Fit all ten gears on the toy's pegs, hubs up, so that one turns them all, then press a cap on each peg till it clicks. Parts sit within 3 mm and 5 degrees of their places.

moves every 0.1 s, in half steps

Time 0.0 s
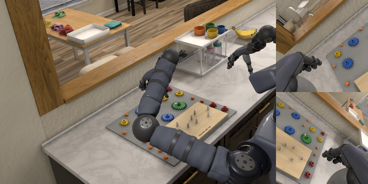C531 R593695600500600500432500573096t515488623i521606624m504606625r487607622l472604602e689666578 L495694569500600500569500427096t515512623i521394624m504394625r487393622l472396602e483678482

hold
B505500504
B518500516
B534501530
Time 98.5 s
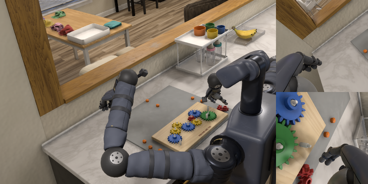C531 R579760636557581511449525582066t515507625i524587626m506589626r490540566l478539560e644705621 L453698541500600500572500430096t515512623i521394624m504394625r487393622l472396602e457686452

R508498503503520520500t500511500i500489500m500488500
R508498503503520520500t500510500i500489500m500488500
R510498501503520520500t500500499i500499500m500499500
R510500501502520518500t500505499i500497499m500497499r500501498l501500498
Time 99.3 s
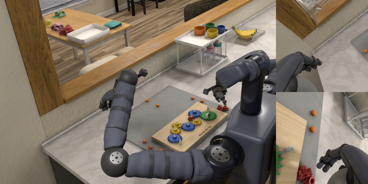C531 R582761636533594501471509595036t515521624i524572626m506573625r490540566l479539560e654702615 L453698541500600500572500430096t515512623i521394624m504394625r487393622l472396602e457686452

R510502501503520520500t500501500i500498500m500499500r500501500l500500499
R510502503503520520500t500505500i500496500m500497500r500500499l500500499
R510502501502518518500t500499500i500501500m500500501r500500501l500500501
R510504501502518518500
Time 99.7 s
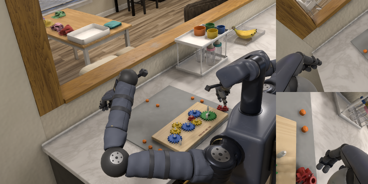C531 R584761636519598499484504599030t515525624i524569625m506571625r490540565l478539559e659700611 L453698541500600500572500430096t515512623i521394624m504394625r487393622l472396602e457686452

R508504501503520520500i500502500m500501500
R508504501503520520500
R510504501502520518500
R510504499502516514500
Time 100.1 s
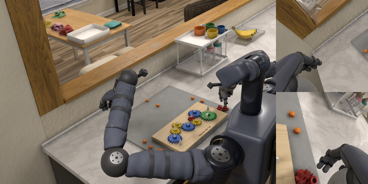C531 R585763637505600499498501600034t515523624i524571625m506572625r490540566l478539560e663699607 L453698541500600500572500430096t515512623i521394624m504394625r487393622l472396602e457686452

R508506499501510510500
R504504499501504506500
hold
hold
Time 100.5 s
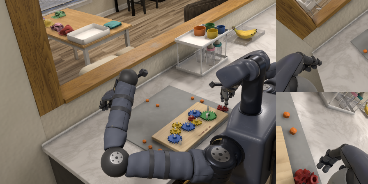C531 R586763636500600500503500600034t515523624i524571625m506572625r490540566l478539560e665698605 L453698541500600500572500430096t515512623i521394624m504394625r487393622l472396602e457686452

R500510502500504500500t500504500i500496500m500495500
R502520502500508500500
R502526502500510500500i500496500m500495500
R502524502500510500500t500503500i500496500m500495500
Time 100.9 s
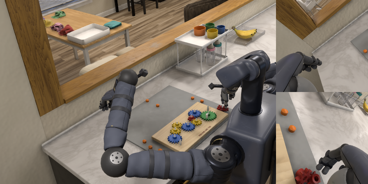C531 R587767637500600500507500600026t515526624i524567625m506567625r490540566l478539560e663699607 L453698541500600500572500430096t515512623i521394624m504394625r487393622l472396602e457686452

R500518500i500496500m500495500
R500510500t500503500i500495500m500495500
R500504500t500503500i500495500m500495500
Rt500503500i500495500m500495500
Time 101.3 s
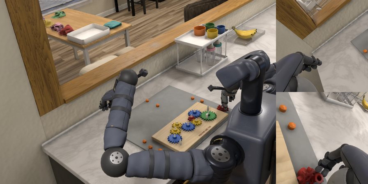C531 R587769637500600500510500599017t515529624i524561625m506561626r490540566l478539560e662699608 L453698541500600500572500430096t515512623i521394624m504394625r487393622l472396602e457686452

Rt500500501i500495500m500499500
Rt500498500i500495500
Rt500503499i500499499m500497498
Rt500510498i499498499m500494498r500500498l501500498
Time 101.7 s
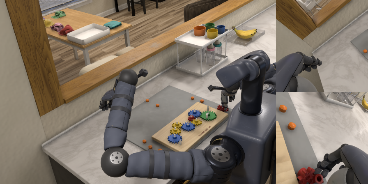C531 R587769637500600500510500600016t515528624i524557626m506559625r490540566l478539560e662699608 L453698541500600500572500430096t515512623i521394624m504394625r487393622l472396602e457686452

Rt501511498r500500497l501500497
Rt501511497i499497499r500500497
Ri499495498m500494497r500500497l501500497
R504500499r500500497
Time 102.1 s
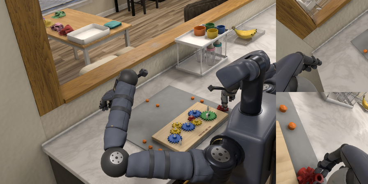C531 R587769637500600500510500600013t516531624i524558625m507559626r490540563l479539557e662699608 L453698541500600500572500430096t515512623i521394624m504394625r487393622l472396602e457686452

R510500501r500500497l500500498
R514496500i499497499m499494498r500500497l500500498
R516494500
R512486500r500501497l500501498e516504484
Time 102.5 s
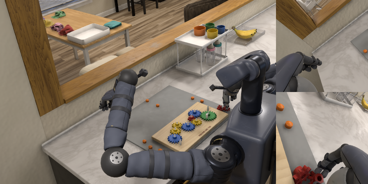C531 R589769637500600500510500600013t516531624i523558625m506559626r490540559l479539554e664698605 L453698541500600500572500430096t515512623i521394624m504394625r487393622l472396602e457686452

R508476501e510502487
R502458500e509498489
R498438500t500510497r500501499l500501499e513500488
R488432498
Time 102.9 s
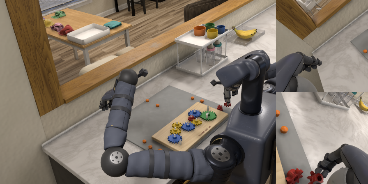C531 R590760637500600500510500600013t516531624i523558625m506559626r490541557l478541552e667698603 L453698541500600500572500430096t515512623i521394624m504394625r487393622l472396602e457686452

R469438496500498500500
R445458495500496500500t500511497i500495498r499501499l500501499
R421480495500494500500t500510497
R412494494500494500500i499496499r500501499
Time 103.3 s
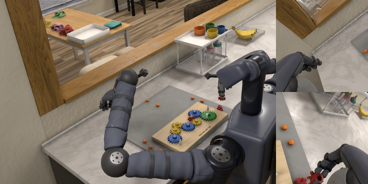C531 R579751636500600500507500600013t515531624i524558625m506559626r490542556l478542551e659701611 L453698541500600500572500430096t515512623i521394624m504394625r487393622l472396602e457686452

R420500493500494500500
R443502494500496500500
R465502495
R483500496
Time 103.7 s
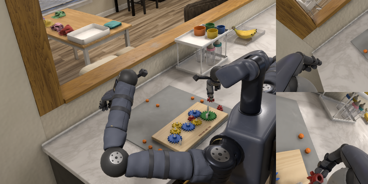C531 R566751635500600500504500600013t515531624i523558625m506559626r490542556l478542551e646703620 L453698541500600500572500430096t515512623i521394624m504394625r487393622l472396602e457686452

R494500499
hold
R500500500
hold
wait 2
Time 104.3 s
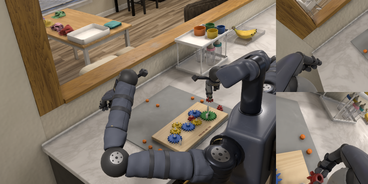C531 R565751635500600500504500600013t515531624i523558625m506559626r490542556l478542551e644704621 L453698541500600500572500430096t515512623i521394624m504394625r487393622l472396602e457686452

R496504497502500500500
R491510491502500498500
R486520488501502494500
R486528486503504494500
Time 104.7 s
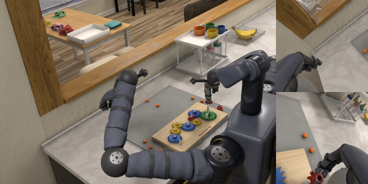C531 R563754633502600501505499600013t515531624i523558625m506559626r490542556l478542551e641705623 L453698541500600500572500430096t515512623i521394624m504394625r487393622l472396602e457686452

R489526491
R496520497502500498500
R500514498
R502512500
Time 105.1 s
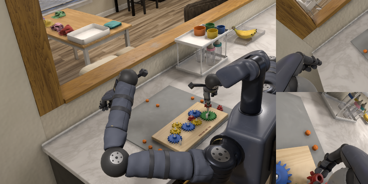C531 R562758632504600502506498600013t515531624i523558625m506559626r490542556l478542551e638706624 L453698541500600500572500430096t515512623i521394624m504394625r487393622l472396602e457686452

R500512500
R500516500
R500520500t499509497r499501500
R500522500
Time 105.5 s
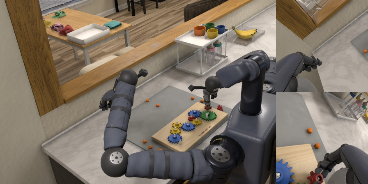C531 R562762632504600502506498600013t515531624i523558625m506559626r490543556l478542551e638707624 L453698541500600500572500430096t515512623i521394624m504394625r487393622l472396602e457686452

R500518500
R500514500
R500508500
hold
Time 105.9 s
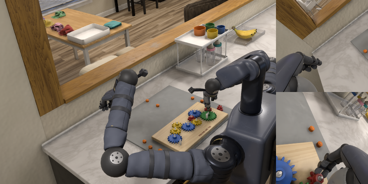C531 R562765632504600502506498600013t514531623i523558625m506559626r489543556l478542551e637708624 L453698541500600500572500430096t515512623i521394624m504394625r487393622l472396602e457686452

hold
Rt501507499i500497499m500495498
R502498500t500502500i500499500m500498500
Rt500499500i500501500m500501500
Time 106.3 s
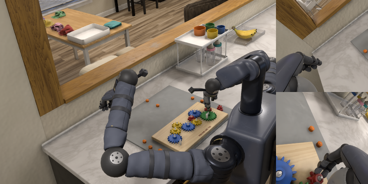C531 R562764632504600502506498600014t514530624i524558625m506559626r489543556l478542551e637708624 L453698541500600500572500430096t515512623i521394624m504394625r487393622l472396602e457686452

R500498500t500498500i500502500m500502500
Rt500497500i500504500m500503500
Rt500496500i500505500m500504500
Rt500493500i500511500m500511499r500498503l501498503
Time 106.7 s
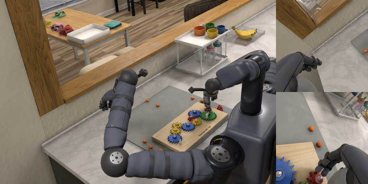C531 R562764632504600502506498600023t514526624i524563625m506564626r489543556l478542551e637708624 L453698541500600500572500430096t515512623i521394624m504394625r487393622l472396602e457686452

R500498500t500496500m500509499r500499503l500499503
R500488500t501498500r500498507l501498505
R502474500r500500504l500499503
R506460499r500500502
